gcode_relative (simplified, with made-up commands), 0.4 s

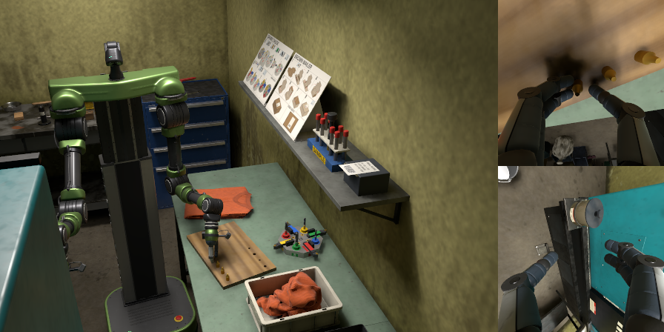R 777 -342 250, 67 -7 -74, 73 -7 67, 70, tips 0 -44 146, 12 43 147, -12 43 147. L 457 268 42, 0 0 -100, 91 -41 0, 22, tips 0 20 145, 12 -19 147, -12 -19 146. Base. Camera 2133 -184 1386, -83 31 -46, 36 93 -1

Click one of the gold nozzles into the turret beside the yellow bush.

T1 G91 G1 X0.0 Y0.0 Z0.0 A0.0 B0.0 C0.0 S70.3
T2 G91 G1 X0.0 Y0.3 Z0.2 A0.0 B0.0 C0.0 S13.7
T2 M100 (thumb) 0.0 -4.1 0.0
T2 M100 (index) 0.0 4.4 -0.2
T2 M100 (middle) 0.0 4.9 0.4
